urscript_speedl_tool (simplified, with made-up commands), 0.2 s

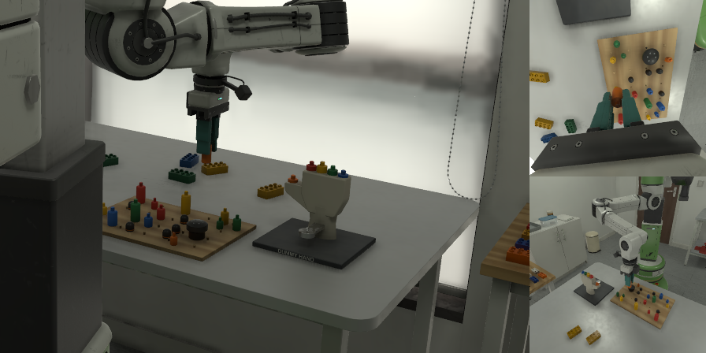R -92 477 1738, 0 100 0, -41 0 -91, 19. Base. Camera 651, 2 29 96, 100 -6 0

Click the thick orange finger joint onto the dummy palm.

speedl(in_tool([0.193, -0.056, -0.105, 0.02, -0.01, -0.13]), a=5)
rq_move(255)
set_base([0.000, 0.000, 0.00])
